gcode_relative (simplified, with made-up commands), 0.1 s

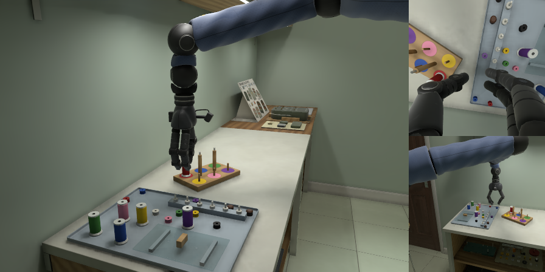R 792 -506 133, 1 -1 -100, -10 99 -1, 33, tips 0 -29 177, 15 27 178, -15 27 178. Base. Camera 408 299 450, 36 -90 -26, -93 -37 -1

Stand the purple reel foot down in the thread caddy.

G91 G1 X-9.7 Y19.7 Z0.9 A0.0 B0.0 C0.2 S33.3
